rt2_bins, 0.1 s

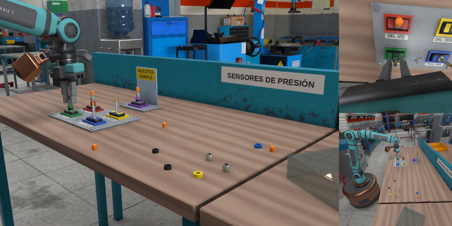R 663 299 59, 0 0 -100, 62 -78 0, 21. Camera 543 -873 296, 36 90 -25, 92 -38 -2

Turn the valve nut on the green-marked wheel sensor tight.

0 128 128 128 128 128 148 192
